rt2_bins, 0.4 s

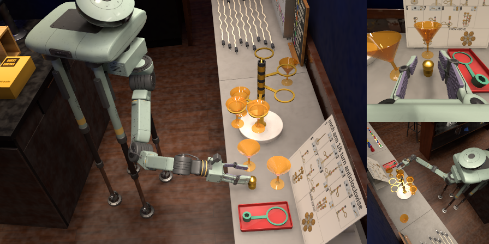R 837 -346 947, 88 36 -30, 38 -93 0, 49. Base. Camera 1136 -1261 2209, -36 62 -70, 91 39 -12

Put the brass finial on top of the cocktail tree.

0 132 129 123 128 128 128 150 128 128 128
